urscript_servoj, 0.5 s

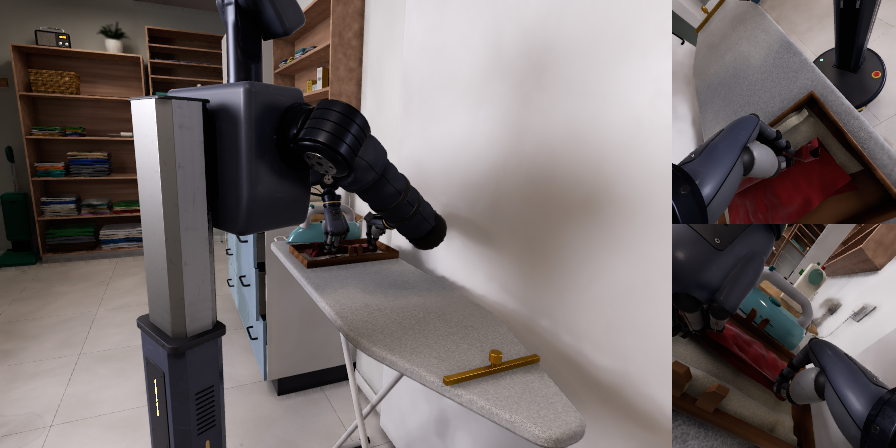R joints 52 11 -62 64 79 -37 -36, 619 93 917, 14 31 -94, 39 86 34, 0, tips 15 37 126, 18 48 125, 7 47 125, -10 43 56, -22 42 51. L joints 68 41 -85 97 87 -74 -61, 474 158 918, 14 31 -94, 38 86 34, 0, tips 14 -41 125, 23 -52 126, 4 -51 127, -10 -43 56, -22 -42 51. Torso joints 779. Base. Camera -437 -691 1289, 73 65 -23, 67 -74 3
servoj([0.9062, 0.1909, -1.0847, 1.1237, 1.3741, -0.6542, -0.6364]) # right
rq_move(255) # right
set_thumb([0.015, 0.037, 0.126]) # right
set_index([0.018, 0.048, 0.125]) # right
set_middle([0.007, 0.047, 0.125]) # right
set_ring([-0.010, 0.043, 0.056]) # right
set_little([-0.022, 0.042, 0.051]) # right
servoj([1.1872, 0.7126, -1.4826, 1.6879, 1.5243, -1.2891, -1.0636]) # left
rq_move(255) # left
set_thumb([0.014, -0.041, 0.125]) # left
set_index([0.023, -0.052, 0.126]) # left
set_middle([0.004, -0.051, 0.127]) # left
set_ring([-0.010, -0.043, 0.056]) # left
set_little([-0.022, -0.042, 0.051]) # left
set_torso([0.779])
set_base([0.000, 0.000, 0.0000])

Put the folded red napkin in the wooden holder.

servoj([0.9297, 0.2011, -1.1048, 1.1432, 1.3352, -0.6920, -0.5689]) # right
rq_move(194) # right
set_thumb([0.015, 0.028, 0.124]) # right
set_index([0.023, 0.067, 0.125]) # right
set_middle([0.006, 0.066, 0.125]) # right
set_ring([-0.010, 0.040, 0.066]) # right
set_little([-0.021, 0.039, 0.056]) # right
servoj([1.1779, 0.7195, -1.4638, 1.6870, 1.5627, -1.2820, -1.0839]) # left
rq_move(194) # left
set_thumb([0.015, -0.028, 0.125]) # left
set_index([0.024, -0.067, 0.126]) # left
set_middle([0.007, -0.066, 0.126]) # left
set_ring([-0.010, -0.041, 0.063]) # left
set_little([-0.021, -0.040, 0.058]) # left
set_base([0.000, 0.000, 0.0002])
